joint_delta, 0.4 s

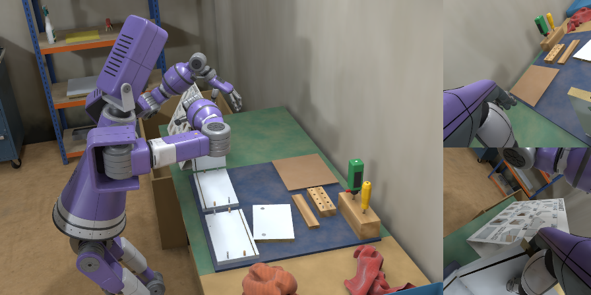R joints 105 -9 -91 92 65 -57 6, 351 276 1035, 29 -1 -96, -10 99 -3, 9, tips 16 34 124, 21 58 125, 7 57 124, -13 56 121. L joints 49 58 4 103 73 -93 -10, 471 378 1104, 0 0 -100, -90 43 0, 96, tips 15 12 123, 21 -104 125, 4 -106 125, -13 -107 122. Torso joints 484. Base. Camera 130 -1523 1999, 14 86 -49, 98 -20 -6

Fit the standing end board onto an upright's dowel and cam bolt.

R491502492501489506502491t503547471i499470484m499486493r501496498 L500500500500500500500499t501500500i500498499m500500500r500500500 B500500500
